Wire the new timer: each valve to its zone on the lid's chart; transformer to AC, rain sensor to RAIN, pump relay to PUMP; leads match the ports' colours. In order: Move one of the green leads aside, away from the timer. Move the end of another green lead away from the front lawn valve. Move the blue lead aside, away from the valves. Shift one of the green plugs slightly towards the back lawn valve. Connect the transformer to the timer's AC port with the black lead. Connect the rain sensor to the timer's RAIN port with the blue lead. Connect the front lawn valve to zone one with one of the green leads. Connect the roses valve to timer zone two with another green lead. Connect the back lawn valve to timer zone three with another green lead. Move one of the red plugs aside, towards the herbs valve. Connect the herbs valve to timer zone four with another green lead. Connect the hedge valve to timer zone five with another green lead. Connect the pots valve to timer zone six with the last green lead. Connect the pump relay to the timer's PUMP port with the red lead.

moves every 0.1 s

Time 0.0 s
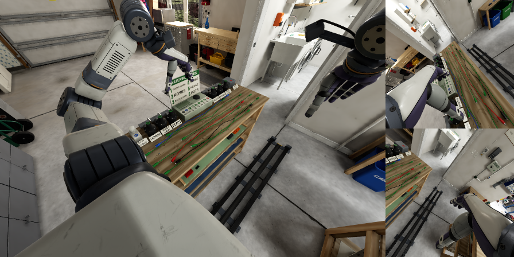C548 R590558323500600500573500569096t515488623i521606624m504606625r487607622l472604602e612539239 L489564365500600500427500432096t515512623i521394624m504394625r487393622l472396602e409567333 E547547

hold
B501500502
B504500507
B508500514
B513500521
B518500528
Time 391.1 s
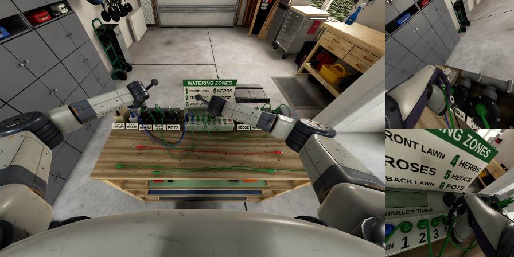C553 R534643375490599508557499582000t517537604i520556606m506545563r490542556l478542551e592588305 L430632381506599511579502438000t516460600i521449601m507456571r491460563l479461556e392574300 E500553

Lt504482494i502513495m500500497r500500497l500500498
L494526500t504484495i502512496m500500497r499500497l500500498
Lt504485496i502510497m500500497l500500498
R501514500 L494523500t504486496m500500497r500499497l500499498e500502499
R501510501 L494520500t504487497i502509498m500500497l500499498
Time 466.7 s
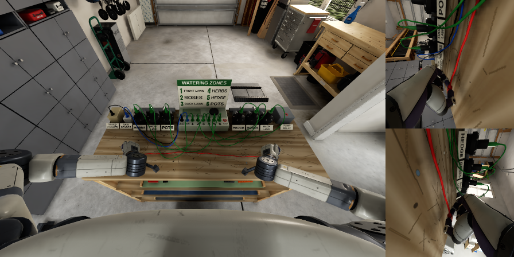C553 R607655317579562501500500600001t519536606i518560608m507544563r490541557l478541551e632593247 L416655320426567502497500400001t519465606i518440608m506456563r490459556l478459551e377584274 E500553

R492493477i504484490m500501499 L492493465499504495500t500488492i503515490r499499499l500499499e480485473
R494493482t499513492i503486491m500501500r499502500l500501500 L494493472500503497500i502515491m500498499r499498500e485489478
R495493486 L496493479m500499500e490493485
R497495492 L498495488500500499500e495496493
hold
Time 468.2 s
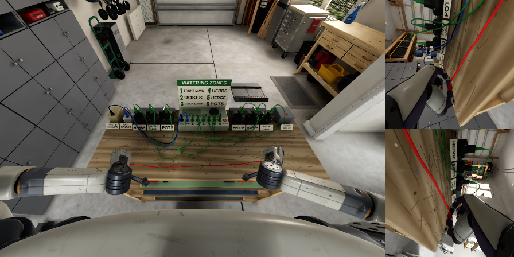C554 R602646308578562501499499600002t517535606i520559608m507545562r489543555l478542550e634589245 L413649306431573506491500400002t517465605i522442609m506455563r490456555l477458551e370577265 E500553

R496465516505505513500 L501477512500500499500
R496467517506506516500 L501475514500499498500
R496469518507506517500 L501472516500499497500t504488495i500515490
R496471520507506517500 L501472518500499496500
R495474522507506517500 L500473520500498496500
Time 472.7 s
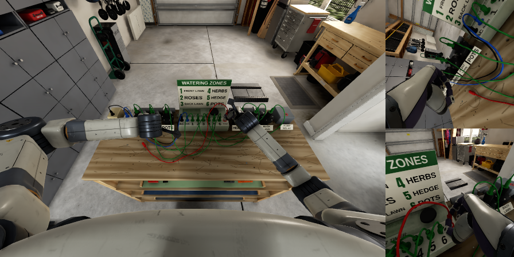C554 R549637373454578543567498574002t519534607i518559608m507545562r490544555l478543550e601618266 L448625335450587500500500400000t517460606i519448607m506457570r490459562l478460556e390576294 E500553

Lt501498499i501502499r500500504
Lt501497498i501504498m500500497r500500497l501500497
Lt501498498i500503498r500500497l501500497
Li500503499r500500497
Lm500500497r500499497l500499498
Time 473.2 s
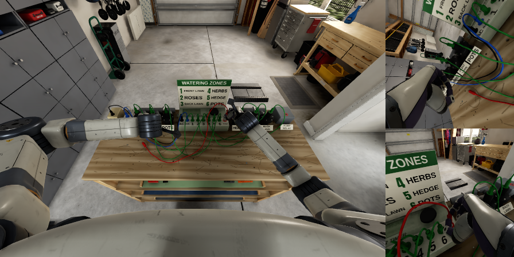C554 R549637373454578543567498574002t519534607i518559608m507545562r490544555l478543550e601618266 L448625335450587500500500400000t517460606i519448607m507457571r490460563l479461557e390576294 E500553

hold
Lm500499498
Lt500498499i500502499
hold
Lt500499499i500501499
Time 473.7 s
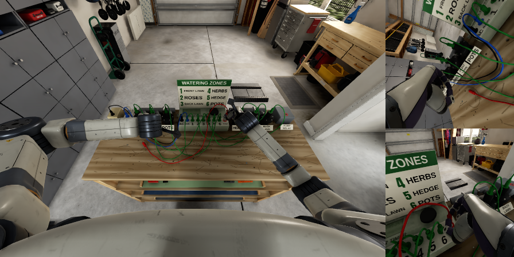C554 R549637373454578543567498574002t519534607i518559608m507545562r490544555l478543550e601618266 L448625335450587500500500400000t517460606i519449608m507456568r490459561l478460555e390576294 E500553

R500503500
R499509499499500499500
R499509498t499514491
hold
hold
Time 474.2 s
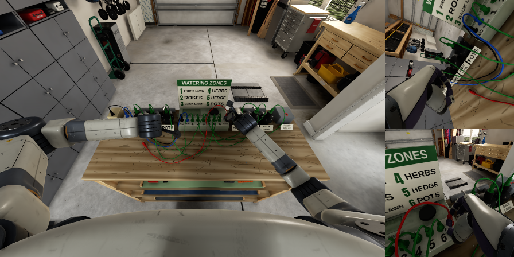C554 R549640372455578543567498574002t517534606i518559608m507545562r490544555l478543550e601619266 L448625335450587500500500400000t517460606i519448607m507456568r490459561l478460555e390576294 E500553

hold
R500500500
hold
hold
hold
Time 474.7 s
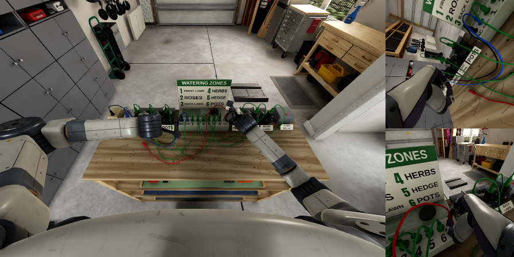C554 R549640372455578543567498574002t516535606i518559608m507545562r490544555l478543550e601619266 L448625335450587500500500400000t517460606i519448607m507456568r490459561l478460555e390576294 E500553

hold
R499501500501500502500
R499503500501500503500
R500505501
R501505502
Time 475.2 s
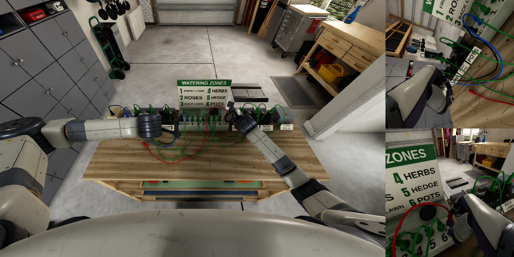C554 R548641373453577543567499574002t516535606i518559608m507545562r490544555l478543550e600620265 L448625335450587500500500400000t517460606i519448607m507456568r490459561l478460555e390576294 E500553

R501505502 Lt501498499
R501504501
R501504501
R501504501
R501505500
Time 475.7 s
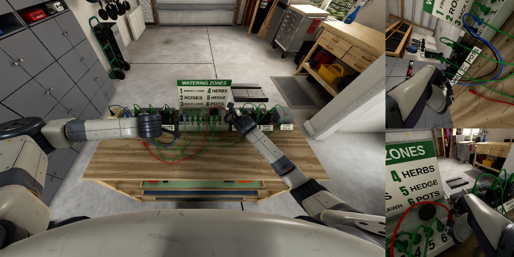C553 R549643373453577543567499574002t516534606i518559608m507545562r490544555l478543550e600620265 L448625335450587500500500400000t517460606i519448607m507456568r490459561l478460555e390576295 E500553

R501505500t503517491i504484489l500499501
Rt503519488i504481486
R500504500t504522486i505479484
Rt504525483i506477481
Rt504527481i506475479
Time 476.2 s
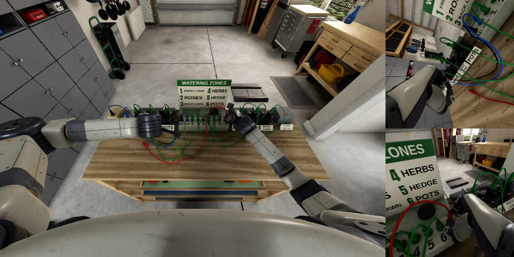C553 R549644373453577544567499574002t517535606i518559608m507545562r490544555l478542551e600620264 L448625335450587500500500400000t517460606i519448607m507456568r490459561l478460555e390576295 E500553

Rt504528479i506474477
hold
hold
hold
R500504501
R500506500
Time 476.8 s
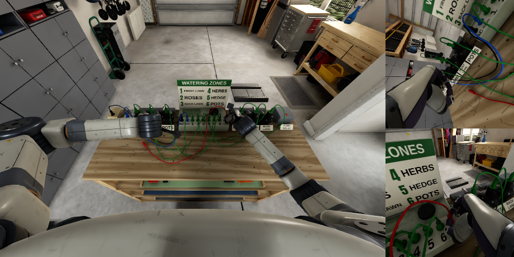C553 R549644373453577544567499574002t517535606i519559608m507545562r490544555l478542551e600620265 L448625335450587500500500400000t517460606i519448607m507456568r490459561l478460555e390576295 E500553

R501508500
R501510500
hold
Rt502521486i504478484
R500505501t500508496i501491496
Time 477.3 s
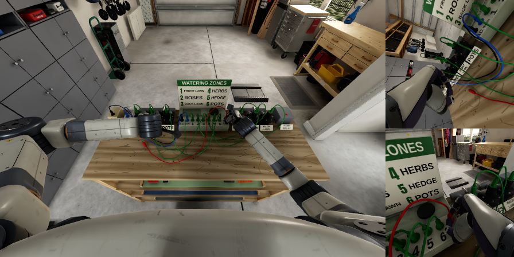C553 R549645373453577544567499574002t518535606i519560608m507545562r490544555l478542551e600621264 L448625335450587500500500400000t517460606i519448607m507456568r490459561l478460555e390576295 E500553

R500502500t500499500i500501500
Rt500497500i500503500
R500501500t500496501i500504500
R499499500496500496500t500497500
R499496501492500491500m500500502r500499501l500499501
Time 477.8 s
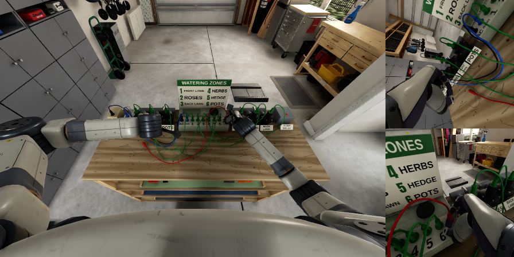C554 R549646373453577543567499574007t518532606i519563608m507545562r490544555l478542551e599620264 L447625335450587500500500400000t517460606i519448607m507456568r490459561l478460555e390576294 E500553

R499494502489500488500m500499506r500497503l500500503
R499494501488500487500i499500500m500498507r500496505l501499503
R499494501488500488500m500499507r500498506l501498506
R499494501488500488500t499500501m500500506
R499493501489500488500r500500503l500500503
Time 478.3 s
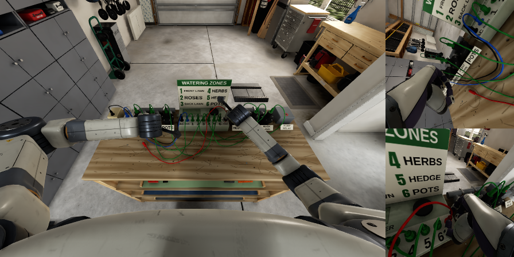C554 R549643373473593525567500574007t518531606i518563608m507543572r490540562l478539557e595616277 L448625335450587500500500400000t517460606i519448607m507456568r490459561l478460555e390576294 E500553

R499493501489500487500r500500502l501500502
R500493501489500487500r500500502e489487525
R499493501489500489500r500500502e489486523
R500495500493500493500r500500502l500500501
R499498500497500497500
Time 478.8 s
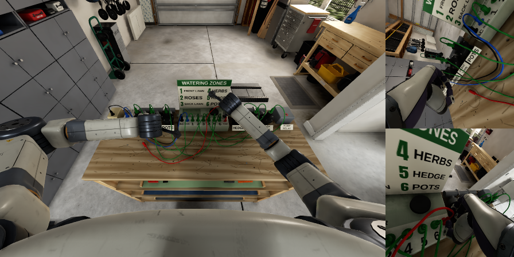C554 R550640372491599508567500574007t517531607i518563608m507543574r490540565l479539559e590611287 L448625335450587500500500400000t517460606i519448607m507456568r490459561l478460555e390576294 E500553

hold
hold
R501500501
R501501501t501505500i501495500
R501501501500501500500
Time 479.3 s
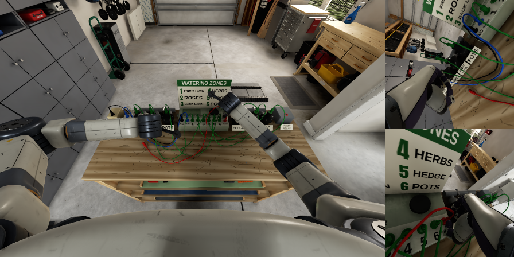C554 R550640372492599507567500574007t517531607i518563608m507543574r490540566l478539560e589611288 L448625335450587500500500400000t517460606i519448607m507456568r490459561l478460555e390576294 E500553

Rt500504500i500495500
Ri500497500
hold
Rt500501500
Rt500500499i500497499
Rt501505496i502492496m500500498r500501498l500500498
